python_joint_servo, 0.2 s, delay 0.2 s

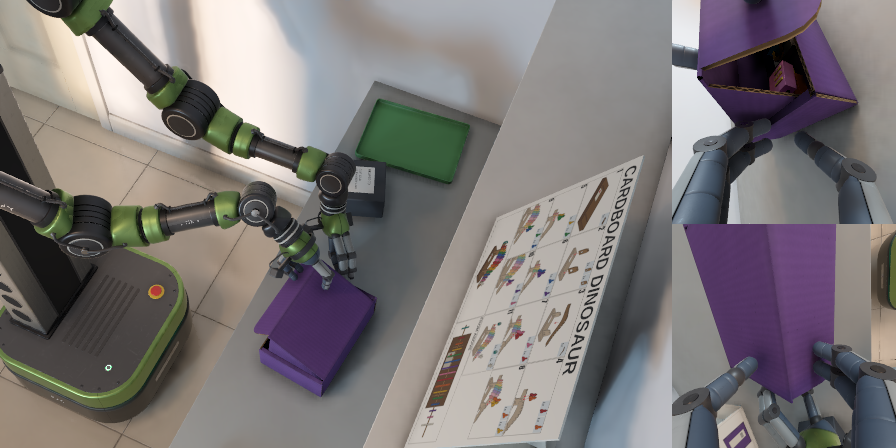R joints -30 31 72 -35 -59 -134, 696 56 916, 25 0 -97, -96 15 -25, 60, tips 0 -38 145, 12 39 146, -12 39 147. L joints 3 35 52 16 -82 -52, 742 131 847, 50 -66 -57, -46 35 -81, 24, tips 0 20 145, 12 -22 148, -12 -19 146. Torso joints 638. Base. Camera 1024 -695 2471, -18 49 -85, 91 40 4
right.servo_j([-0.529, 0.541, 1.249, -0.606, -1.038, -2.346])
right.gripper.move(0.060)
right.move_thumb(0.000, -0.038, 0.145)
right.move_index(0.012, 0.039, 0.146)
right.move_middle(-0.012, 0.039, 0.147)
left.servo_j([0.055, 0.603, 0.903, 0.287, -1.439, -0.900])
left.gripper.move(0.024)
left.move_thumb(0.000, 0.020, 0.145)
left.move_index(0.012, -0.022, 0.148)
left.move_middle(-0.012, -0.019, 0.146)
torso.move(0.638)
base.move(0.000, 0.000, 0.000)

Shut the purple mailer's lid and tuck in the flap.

right.servo_j([-0.529, 0.543, 1.243, -0.610, -1.032, -2.341])
right.gripper.move(0.066)
right.move_thumb(0.000, -0.042, 0.145)
right.move_index(0.012, 0.042, 0.147)
right.move_middle(-0.012, 0.042, 0.147)
left.servo_j([0.052, 0.605, 0.891, 0.280, -1.437, -0.899])
left.gripper.move(0.009)
left.move_index(0.012, -0.008, 0.144)
